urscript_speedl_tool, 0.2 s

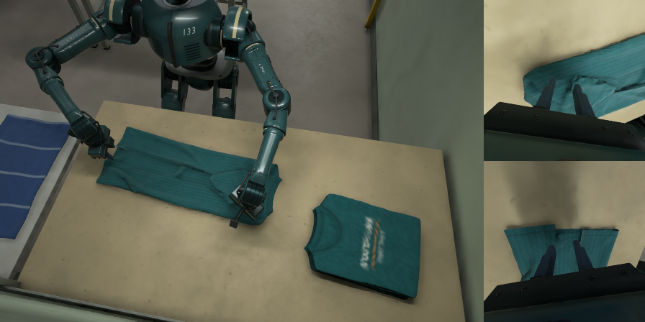R -493 1065 615, 2 99 17, 1 -17 99, 35. L 5 1060 390, -15 97 16, -71 -22 67, 35. Base. Camera 1934, 0 88 48, 100 -1 0

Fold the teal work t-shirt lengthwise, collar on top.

speedl(in_tool([0.010, -0.037, -0.032, 0.09, 0.09, -0.66]), a=5) # right
rq_move(175) # right
speedl(in_tool([0.002, 0.019, -0.041, 0.10, 0.03, -0.18]), a=5) # left
rq_move(174) # left
set_base([0.000, 0.000, 0.00])
